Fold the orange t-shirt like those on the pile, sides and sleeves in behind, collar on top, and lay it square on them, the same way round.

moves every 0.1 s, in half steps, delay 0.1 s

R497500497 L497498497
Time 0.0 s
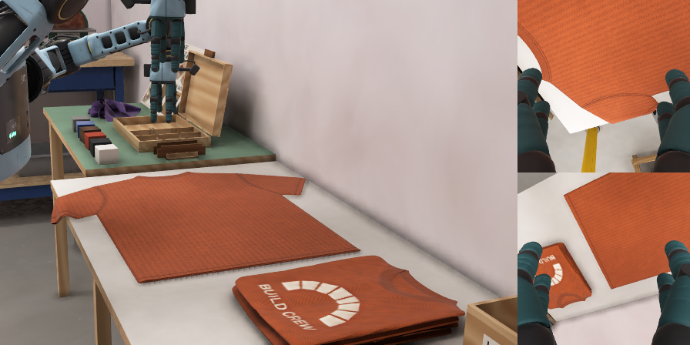C517 R457553600500600500497500600112t519434631i519566631m481566631r481434631e420517535 L441600697500600500504500400112t519566631i519434631m481434631r481566631e370569712

B499501505
B497502517
B493504534
B490506550
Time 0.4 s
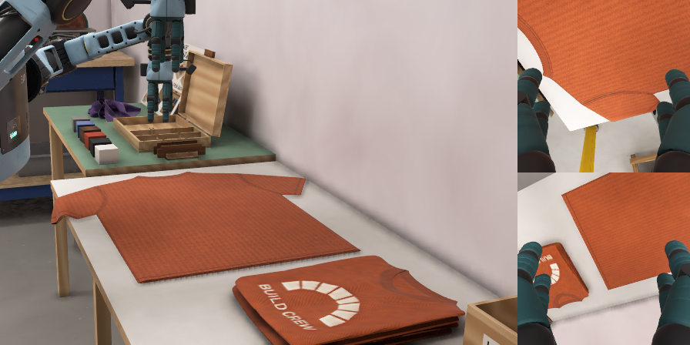C517 R455554605500600500492500600112t519434631i519566631m481566631r481434631e421517539 L435600702499600500508500400112t519566631i519434631m481434631r481566631e363569713

B487508562
B486509568
R497498497 B486509569
B487508564
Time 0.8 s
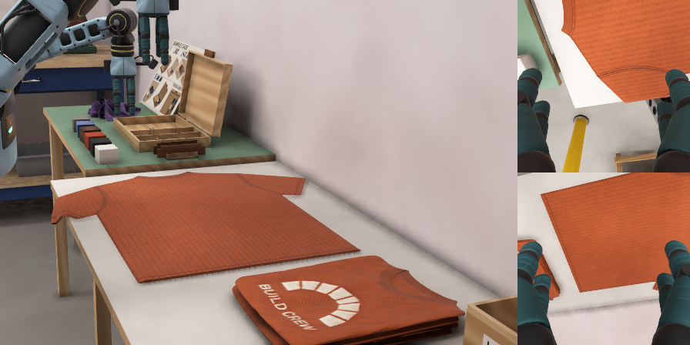C517 R442553628500600500473500596112t519434631i519566631m481566631r481434631e422517556 L404600718500600500527500404112t519566631i519434631m481434631r481566631e332569716

B489507556
B492506543
B495504527
hold
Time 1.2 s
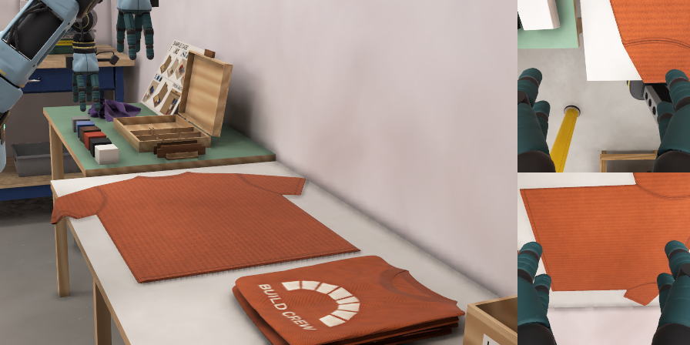C517 R432553641500600500461500592112t519434631i519566631m481566631r481434631e422517567 L382599726500600500540500408112t519566631i519434631m481434631r481566631e311569714

hold
L502498496
hold
hold
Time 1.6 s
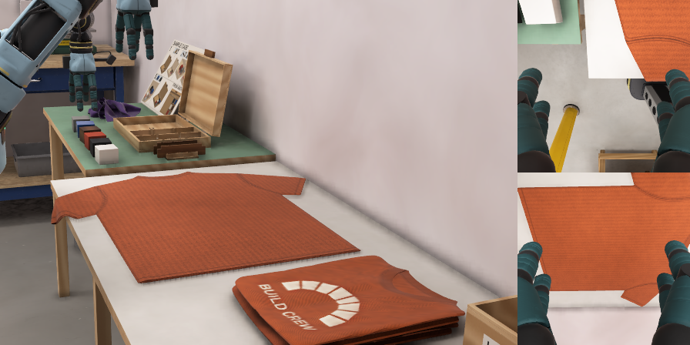C517 R433553641500600500461500592112t519434631i519566631m481566631r481434631e422517567 L383599725500600500540500408112t519566631i519434631m481434631r481566631e311569714

R500512482500506500500t500502500i500498500m500498500r500502500 L497506490500494500500t500498500i500503500m500503500r500498500
R509528461500514500500t500504501i500494502m500494502r500506502 L499514477500486500500t500496501i500506502m500506502r500494502
R516546442500522500500t500513504i500480505m500480505r500520505 L504522465500478500500t500487504i500520505m500520505r500480505
R518554432500526500500t500504500i500496500m500496500r500504500 L503524458500474500500t500496500i500504500m500504500r500496500
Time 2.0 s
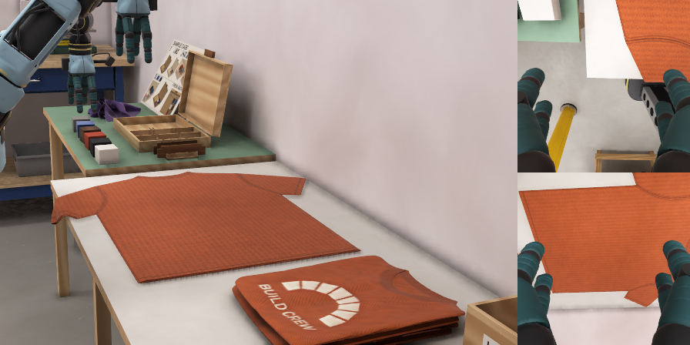C517 R434557637500600500466500594104t519439633i519560633m481560633r481440633e424517561 L382602723500600500545500411105t519561632i519440633m481440633r481560633e310570714

R518560426500530500500i500500498m500500498r500500498e521496426 L503528455500470500500t500498499i500500498m500500498r500500498
R519564423500532500500t500498498i500505497m500505497r500495497e519498423 L501530455500468500500i500496497m500496497r500504497e496516498
R519570421500534500500t500501499i500501498m500501498r500499498e514500422 L502534453500466500500t500498499i500500498m500500498r500500498
R521574416500536500500t500503499i500498499m500498499r500502499e514504422 L502536451500464500500t500497499i500503499m500503499r500497499
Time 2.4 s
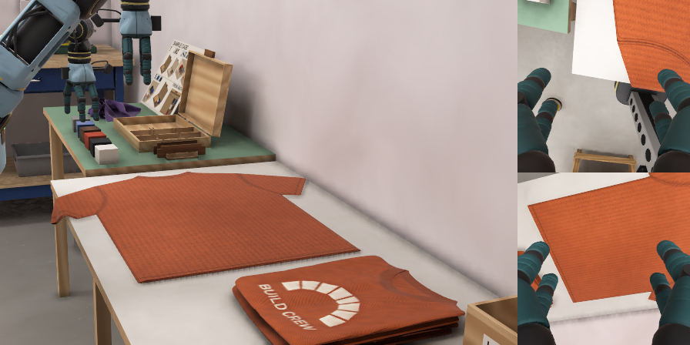C517 R437568625500600500483500599101t519441632i519558632m481558632r481442632e427516549 L383607716500600500560500420100t519558632i519442631m481442631r481558631e310572713

R521578414500538500500t500503499i500496499m500496499r500504499e513508423 L504538449500462500500t500496500i500504500m500504500r500496500
R521580414500540500500t500504500i500496500m500496500r500504500e513512426 L503540448499460498500t500496500i500505500m500505500r500495500
R521584414498542501500t500505500i500495500m500495500r500505500e518524426 L501540449499458498500t500495500i500505500m500505500r500495500
R519586415498542501500t500506501i500491501m500491501r500509501e524536427 L501542449500456500500t500494500i500510501m500510501r500490501
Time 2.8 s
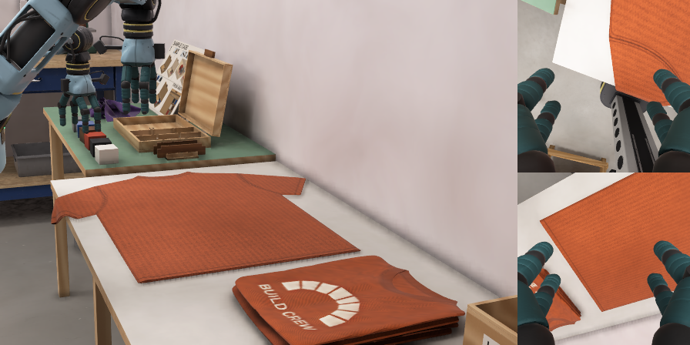C517 R441581611500600500505500600092t519446631i519554631m481554631r481446631e430518536 L384613708500600500576500435090t519553631i519447631m481447631r481553631e309573713

R519588418498544501500t500515501i500477501m500477501r500523501e521536432 L502542451500456500500t500496500i500504500m500504500r500496500
R520590419500544500500t500504500i500496500m500496500r500504500e519540433 L504542452500456500500t500494501i500509501m500509501r500491501
R519590423500546500500t500502499i500500499m500500499r500500499e521548435 L502544453500454500500t500485500i500522499m500522499r500478499
R517590425500546500500t500502499i500498499m500498499r500502499e525558437 L501544455499454498500t500496499i500503499m500503499r500497499
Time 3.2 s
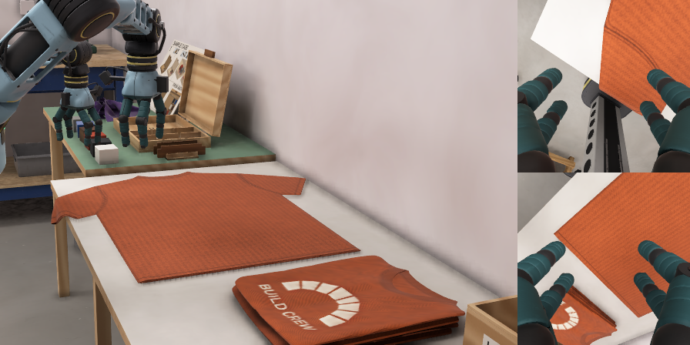C517 R444594600500600500527500596071t519455632i519542632m481542632r481458632e432523527 L384620702500600500588500453077t519547632i519455632m481455632r481546632e309573713

R515590429500546500500t500502499i500500499m500500499r500500499e526568438 L502544456499454498500t500501499i500499499m500499499r500501499e508504503
R514590433500544500500t500506500i500490500m500490500r500510500e524574439 L502542459499454498500t500501499i500495499m500495499r500505499
R512588437499544498500t500503500i500499500m500499500r500501500e521580442 L501540462500456500500t500498500r500501500
R511586443499544498500t500508500i500489499m500489499r500511499e518584447 L500540466500456500500t500495500i500503500m500503500r500497500
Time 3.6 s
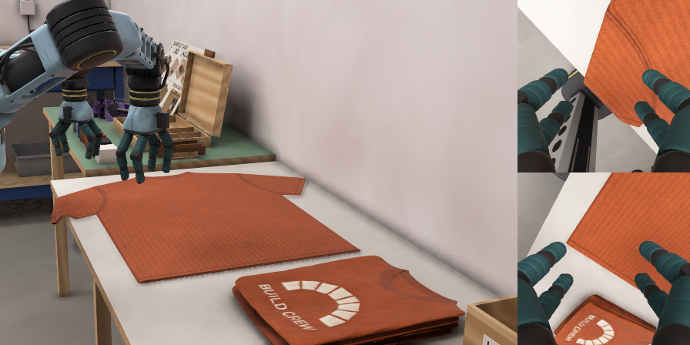C517 R447610588500600501553500585064t519459631i519539631m481539631r481461631e437536514 L385628694500600500598500481067t519542631i519459631m481459631r481541631e311573714

R511584448499544498500t500503500i500499500m500499500r500501500e514584451 L498540467500456500500t500494500i500509500m500509500r500490500
R509582452500542500500t500506500i500490499m500490499r500510499e507574459 L498538470500458500500i500505500m500505500r500495500
R509578458500542500500t500502500i500501500m500501500r500499500e503568463 L499536472500460500500t500494500i500509500m500509500r500492500
R509574461500540500500t500504500i500498500m500498500r500502500e500560469 L500534476500460500500t500487498i500518497m500518497r500483497
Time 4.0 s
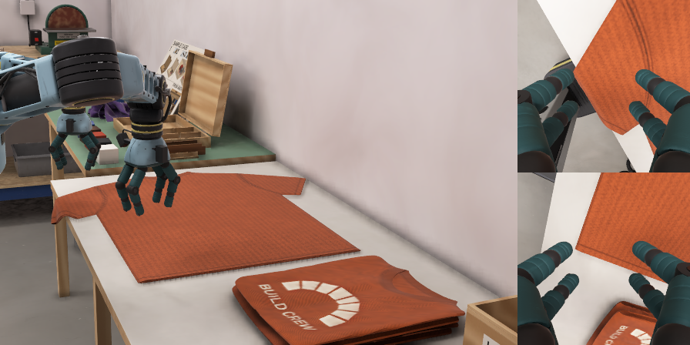C517 R449624580500600500572500569052t519465631i519533631m481533631r481467631e439549507 L385634689500600500600500505054t519536631i519465631m481465631r481535631e313571715

R507570465500538500500t500504500i500495500m500495500r500505500e498554473 L500534479500462500500t500497500i500505500m500505500r500495500
R505566469499534498500t500504500i500497500m500497500r500503500e498550476 L500530482500464500500t500491499i500512498m500512498r500487498
R503560473499532498500t500505499i500491499m500491499r500509499 L497528484500468500500t500502501i500494501m500494501r500505501
R502556477499530498500t500504500i500498500m500498500r500502500 L498526486500470497500t500501501i500498501m500498501r500502501
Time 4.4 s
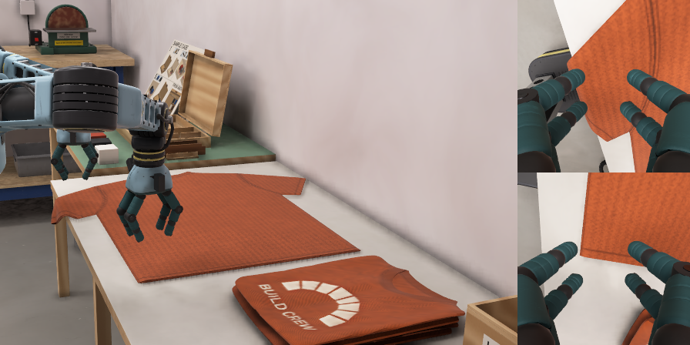C517 R451635575500600500585500553044t519469631i519529631m481529631r481471631e439558503 L385640686499600500597501526035t519527630i519476630m481476630r481523630e317569716

R503550482500528500500t500506499i500491498m500491498r500509498 L498524489500474497500t500501501i500495501m500495501
R501542486502522499500t500500501i500500501m500500501r500500501e498528491 L497520490499476498500
R499530490500516500500t500500501i500502501m500502501r500498501e498528491 L498512494500484500500i500499500m500499500r500501500
Re496518495 Le511490504
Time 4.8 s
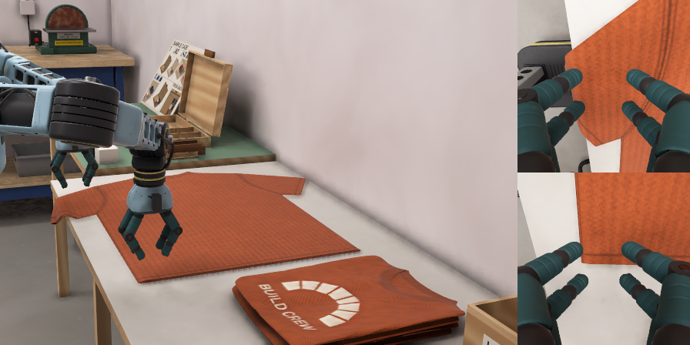C517 R451643572500600500591500541038t519472631i519526631m481526631r481474631e439562501 L385643685500600500592500539040t519528631i519472631m481472631r481528631e318568716

Ri500502500m500502500r500498500
hold
hold
hold
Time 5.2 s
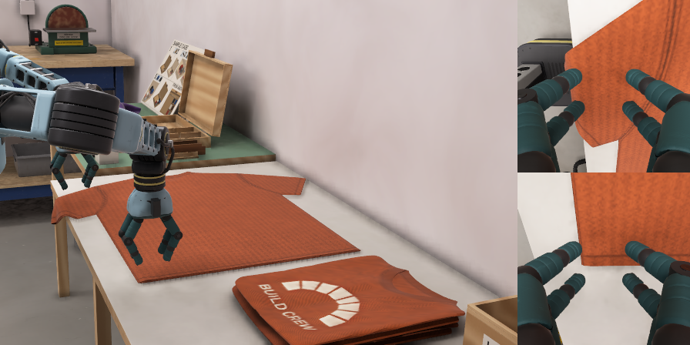C517 R451644572500600500592500540040t519472632i519528631m481528631r481472631e438563501 L385644685500600500592500540040t519528631i519472631m481472631r481528631e319567716

hold
hold
R499498498
L497498497
R497498497
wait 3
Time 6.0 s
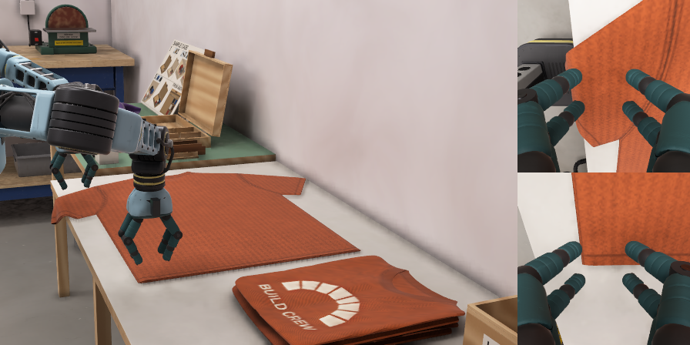C517 R451643572500600500592500540040t519472632i519528631m481528631r481472631e438563501 L385643684500600500592500540040t519528631i519472631m481472631r481528631e319568716

R500508500 L499508498
R500518500 L499518498
R500528500 L499528498e521480503
R500534500 L500534500e526476506
R500534500 L498534501
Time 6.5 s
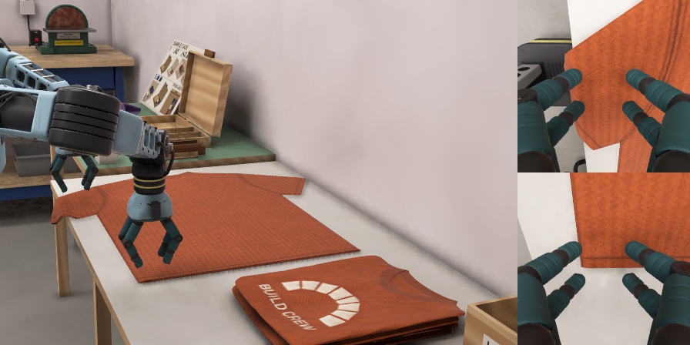C517 R451646572500600499592500540040t519472632i519528631m481528631r481472631e439564502 L385647684500600500592500540040t519528631i519472631m481472631r481528631e321565717

R500532500 L497530500
R500524500 L499524498
R499518498 L499518498e518488503
R499510498 L499512498e520482502
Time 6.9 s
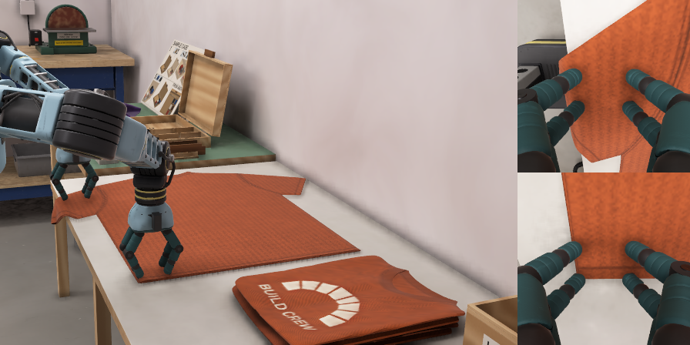C517 R452651572500600499592500540040t519472632i519528631m481528631r481472631e440565503 L385652684500600500592500540040t519528631i519472631m481472631r481528631e325563717

R499508498 Le514482501
L497504500
hold
hold
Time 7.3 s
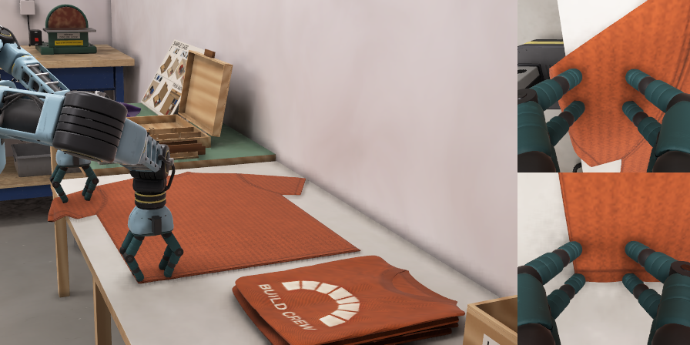C517 R452652572500600500592500540040t519472632i519528631m481528631r481472631e440566504 L385652684500600500592500540040t519528631i519472631m481472631r481528631e326561718

Rt500500499
hold
Li500500501m500500501
Ri500501501m500501501
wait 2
R500502500t500502500i500496499m500496499r500504499 L500504500t500497499i500505499m500505499r500495499
R503504500t500509498i500485496m500485496r500515496 L501504502t500491498i500514497m500514497r500486497
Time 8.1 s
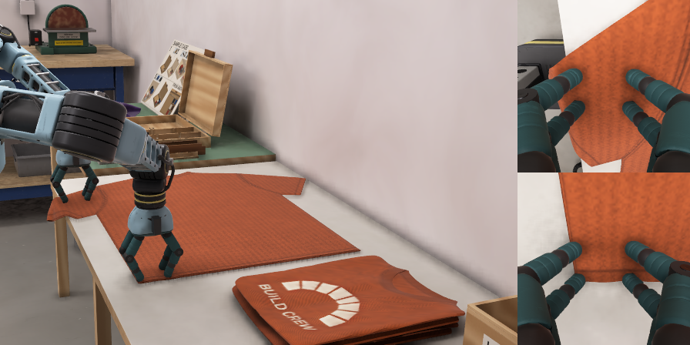C517 R452652572500600500592500540039t519472631i519527631m481527631r481473631e440566503 L385652684500600500592500540039t519528631i519473631m481473631r481528631e327561718

R504504502t500518495i500472490m500472490r500527490 L504504502t500483495i500526491m500526491r500475492
R504502502t500524491i500464483m500464483r500535483 L504502502t500476491i500535483m500535483r500466484
Rt500519493i500473487m500473487r500527487 L504500502t500481493i500526487m500527487r500473487
R503498500t500509498i500489496m500486495r500514495 L504498502t500492499i500510497m500512496r500487496
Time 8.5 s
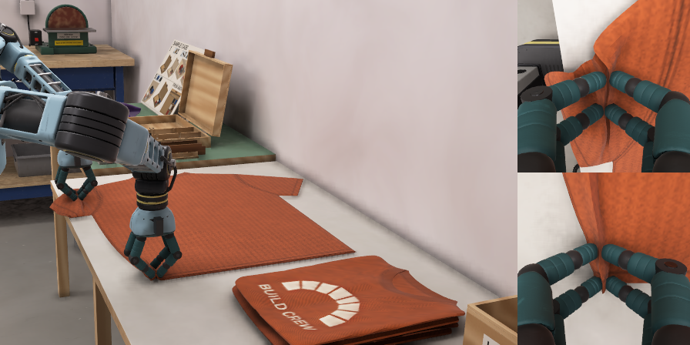C517 R453653573500600500592500540001t519488626i519505624m481508625r481492625e441566504 L386653685500600500592500540000t519512626i519495624m481493625r481508625e328560718

R503498500t500504500i500495500m500492498r500508499 Lt500496500i500503500m500506499r500493499
R504500502t500503500i500497500m500494499r500506499 L504500502t500497501i500502501m500504500r500495500
R504500502t500502500i500498500m500495499r500505499 L504500502t500498500i500500501m500503500r500497500
R504500502t500503500i500498500r500505499 L504500502t500499500i500500501m500502500r500498500
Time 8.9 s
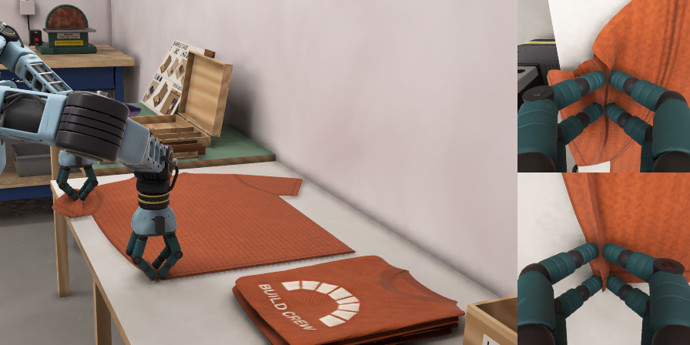C517 R453653573500600500592500540002t519488628i519506626m481509628r481491627e441566505 L387653685500600500592500540001t519511628i519494627m481492627r481508628e329560718

R504500502i500497500m500494498 L504500502t500499500i500500501m500502500
R504500502t500505499i500494498m500491497r500508497 L504500502t500498500i500502500m500503499r500497499
R504500502t500510496i500487494m500484493r500515493 L504500502t500494498i500508497m500509496r500491496
R507500502t500513494i500483491m500480490r500519490 L504500502t500490496i500514494m500515493r500485493
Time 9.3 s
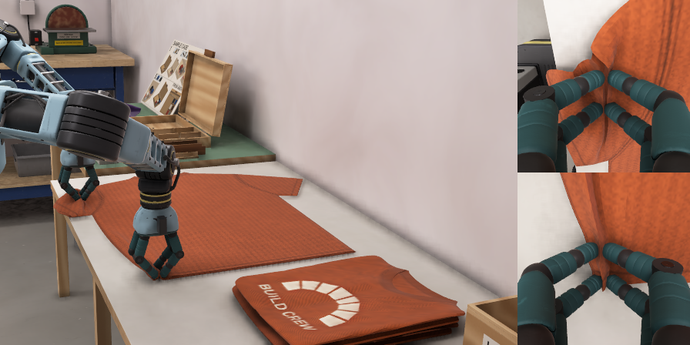C517 R454653573500600500592500540002t519489629i519506627m481509628r481491628e441566505 L388653686500600500592500540001t519511629i519493627m481492628r481508628e330559718

R507500502t500519491i500476485m500473483r500527484 L505500503t500483492i500523486m500525485r500475485
R507500502t500519490i500475484m500472482r500528482 L507500502t500481490i500526483m500527482r500473482
Rt500520490 Lm500528482r500473482
Rr500528482 Li500525484m500527483r500473483
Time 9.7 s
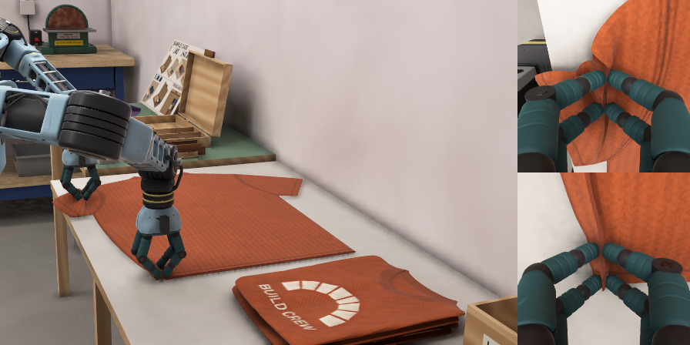C517 R455653574500600500592500540000t519489629i519506627m481508628r481492628e442566506 L389653686500600500592500540000t519510629i519494627m481493628r481508628e331558718

hold
hold
Ri500474483 Li500526483m500528482r500472482
R500500500 L500500500
hold
hold
Rm500471481
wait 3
R499494498 L497494500
R499488498 L497488500
R499482498 L499482498
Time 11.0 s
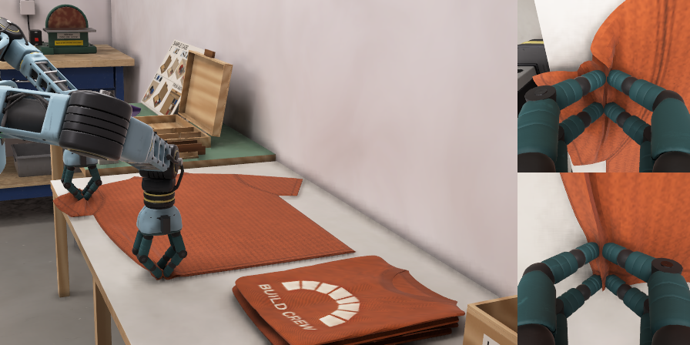C517 R456652574500600500592500540000t519489629i519506627m481508628r481492628e442566505 L389652686500600500592500540000t519510629i519494627m481493628r481508628e331558718

R499480498 L499480498
R499484498 L499484498t500480490
hold
hold
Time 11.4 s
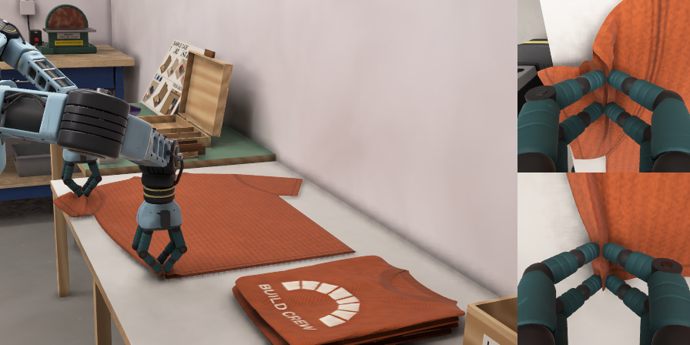C517 R455650574500600500592500540000t519489629i519506627m481508628r481492628e441565505 L389650686500600500592500540000t519510629i519494627m481493628r481508628e329558718

Lt500480489i500527482
Lr500471481
hold
B496500500
B484500500
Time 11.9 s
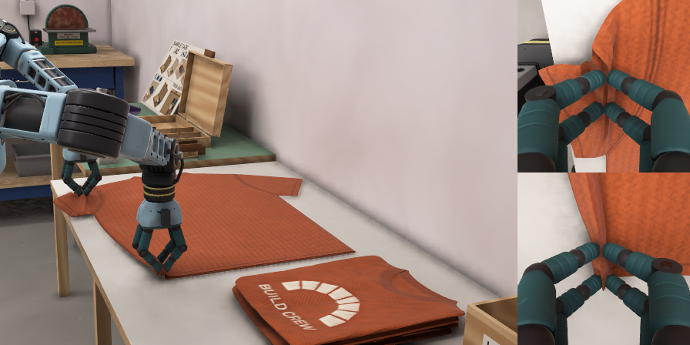C517 R455649574500600500592500540000t519489629i519506627m481508628r481492628e441565505 L389650686500600500592500540000t519510629i519494628m481493628r481508628e329558717

B467500500
B455500500
B451500500
B456500500
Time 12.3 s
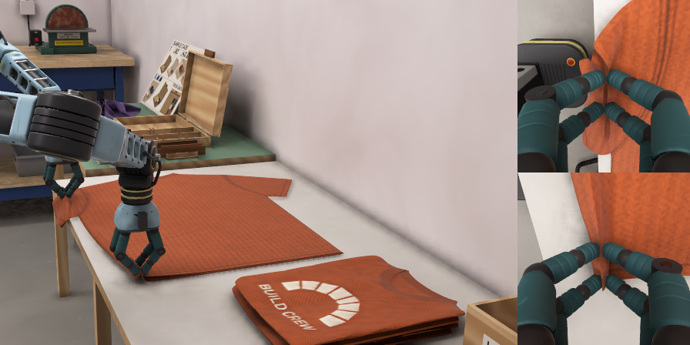C517 R439649567500600500592500540000t519489629i519506627m481508628r481492628e425565497 L373649679501600500592499540000t519510629i519494628m481493628r481508628e313559711

B469500500
B487500500
hold
hold
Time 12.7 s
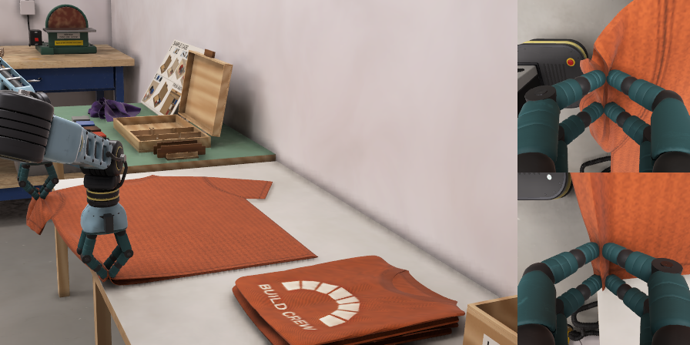C517 R432649564500600500592500540000t519489629i519506627m481508628r481492628e418565495 L366649676500600500592500540000t519510629i519494628m481493628r481508628e307558708

L501500502
hold
hold
hold
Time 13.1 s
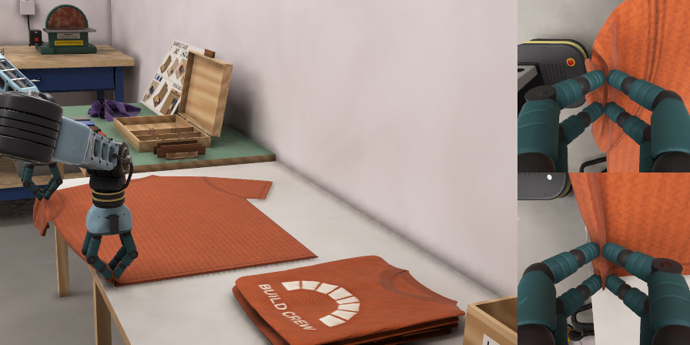C517 R433649564500600500592500540000t519489629i519506627m481508628r481492628e418565495 L366649676500600500592500540000t519510629i519494628m481493628r481508628e306558708

hold
hold
hold
hold
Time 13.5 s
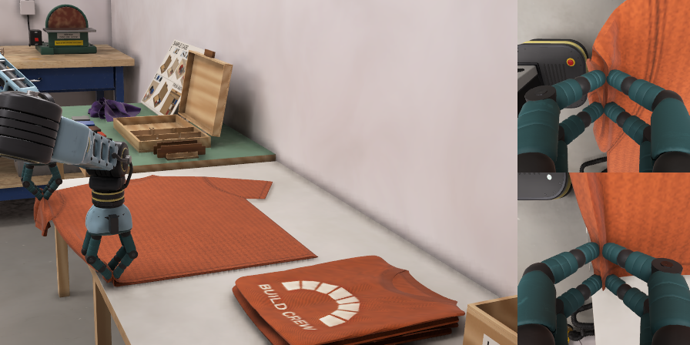C517 R433649564500600500592500540000t519489629i519506627m481508628r481492628e418565495 L367650676500600500592500540000t519510629i519494628m481493628r481508628e306558708

hold
hold
hold
hold
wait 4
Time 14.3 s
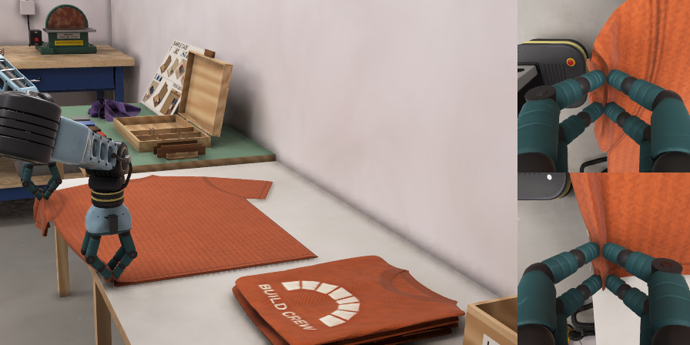C517 R433649564500600500592500540000t519489629i519506627m481508628r481492628e418565495 L366649676500600500592500540000t519510629i519494628m481493628r481508628e306558708

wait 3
R500496500500500503500 L503490500
R500494500498500507500 L507480502498500501500
R503490500495500510500 L512470505
R504488502495500512500 L516464507500500503500
R506488500493500514500 L522460510500500503500
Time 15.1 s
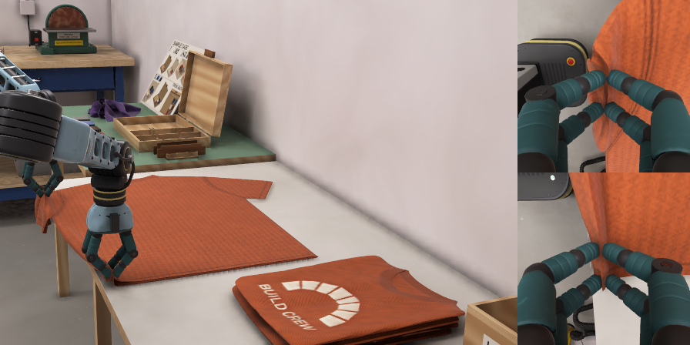C517 R433648564496600498592504540000t519489629i519506627m481508628r481492628e419565496 L368646677500600499592501540000t519510629i519494628m481493628r481508628e307557707

R505488503493500516500 L528458511498500504500
R507488502493500516500r500529481 L530458511498500504500
R507488502492500518500 L533458514498500504500
R507488502492500518500t500520489 L536458514498500504500
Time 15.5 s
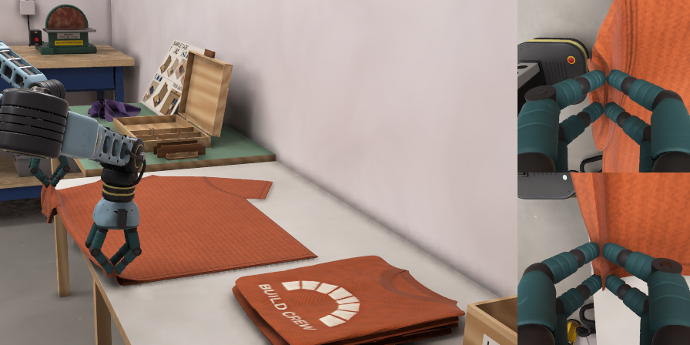C517 R434647564487599494591514539000t519489629i519506627m481508628r481492628e421564500 L372640679497600499592503540000t519510629i519494628m481493628r481508628e310553707

R507488502493500516500 L536460514
R507490505493500516500 L537464516498500504500
R507492502495500515500 L536470514
R505494503496500514500 L533474514
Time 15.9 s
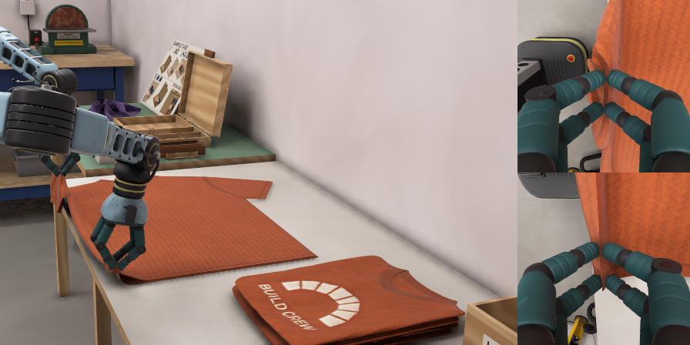C517 R435645565478597490589524539000t519489629i519506627m481508628r481492628e423564504 L378634681495600498592506540000t519510629i519494628m481493628r481508628e315549706

R504494502496500511500 L528480511498500501500
L516486507
hold
L501496502
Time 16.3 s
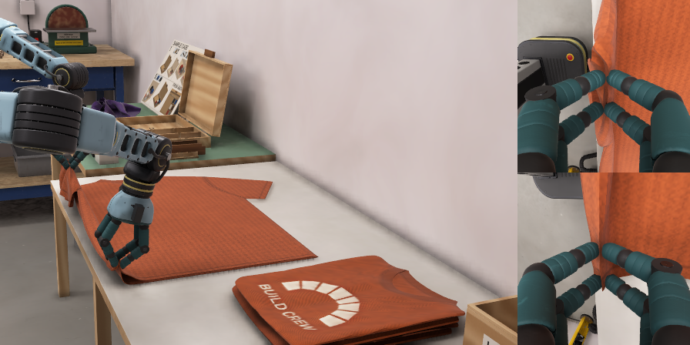C517 R436644565472595488587530538000t519489629i519506627m481508628r481492628e424565506 L383631683494600497591507540000t519510629i519494628m481493628r481508628e318547705

hold
hold
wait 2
B501500500
B508500500
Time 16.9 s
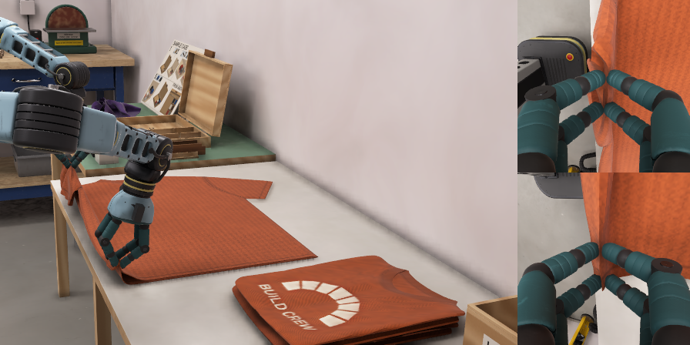C517 R436644565472595488587530538000t519489629i519506627m481508628r481492628e424565506 L383630684494600497591507540000t519510629i519494628m481493628r481508628e318547705

B520500500
B531500500
R507504502500500503500 B533500500
B525500500
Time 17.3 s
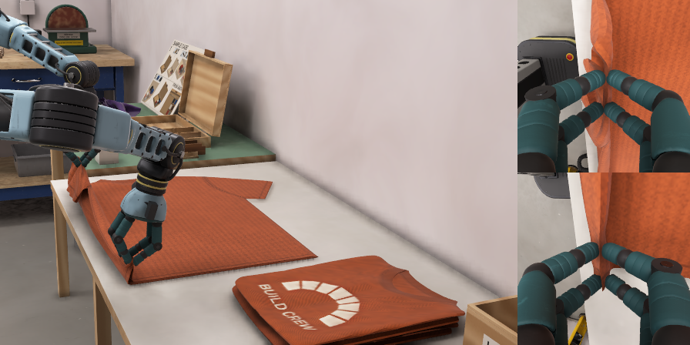C517 R446644570472595488587531538000t519489629i519506627m481508628r481492628e434565510 L393631688494600497591507540000t519510629i519494628m481493628r481508628e328547709

B511500500
hold
hold
hold
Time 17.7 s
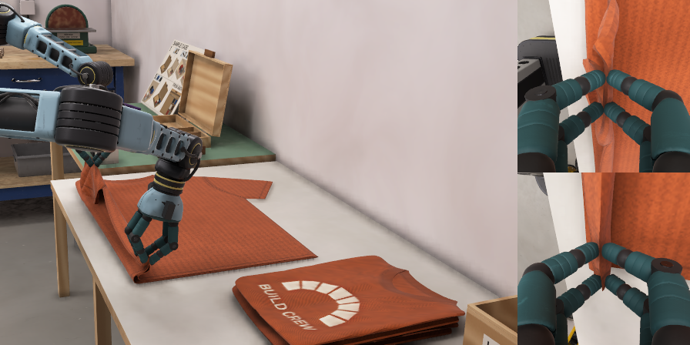C517 R448644570472595488587530538000t519489629i519506627m481508628r481492628e436564511 L394630688495600497592506540000t519510629i519494628m481493628r481508628e330547711

L507504502
hold
hold
hold
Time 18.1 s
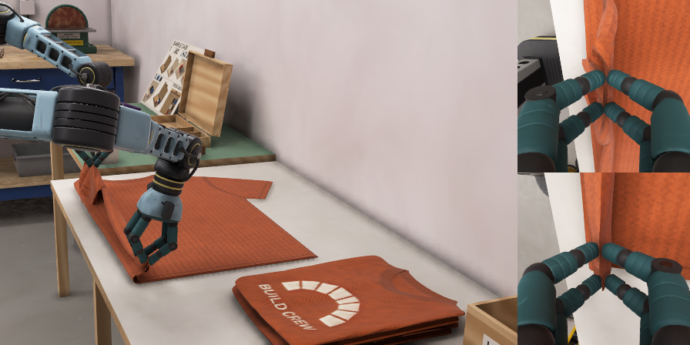C517 R449644571471595488587531538000t519489629i519506627m481508628r481492628e436565511 L396631689494600497591507540000t519510629i519494628m481493628r481508628e331547710

hold
hold
hold
hold
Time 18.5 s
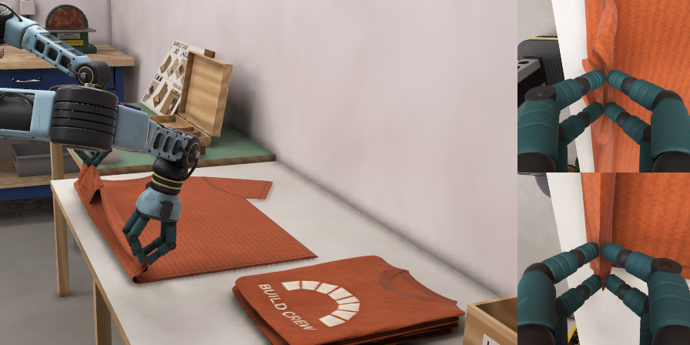C517 R448644571472595488587531538000t519489629i519506627m481508628r481492628e436565511 L395631689494600497591507540000t519510629i519494628m481493628r481508628e331547710

hold
hold
R500500500500500503500 L508500503
R504502502497500505500 L519504507
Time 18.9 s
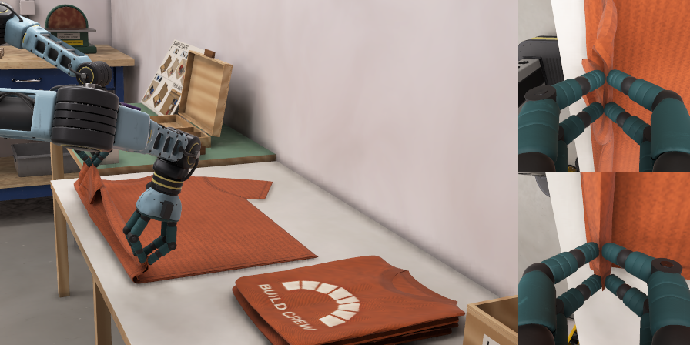C517 R449644571471595488587531538000t519489629i519506627m481508628r481492628e436565511 L396631689494600497591507540000t519510629i519494628m481493628r481508628e331547710

R507504502495500510500 L532510512
R508504503495500512500 L537512516
R510504502493500514500 L541516517500500503500
R508506503493500514500 L543520519
